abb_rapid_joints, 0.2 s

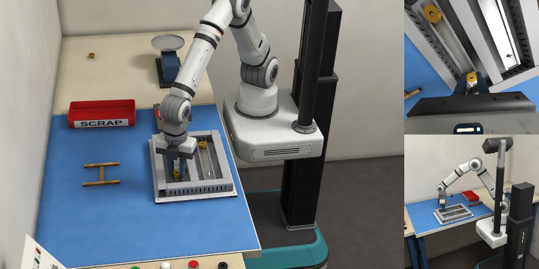R joints -50 29 102 0 49 165, 401 404 895, 0 0 -100, -91 42 0, 23. Torso joints 431. Base. Camera 529 1731 1959, -12 -81 -57, -99 15 0
MoveAbsJ [-49.9,28.8,102.3,0.0,49.3,164.6], vmax, fine, tool0;
g_MoveTo 22.6;
Set_torso [430.8];
Set_base [0.0,0.0,0.0];

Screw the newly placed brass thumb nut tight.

MoveAbsJ [-49.9,28.8,102.3,-0.1,49.2,167.8], vmax, fine, tool0;
g_MoveTo 32.6;
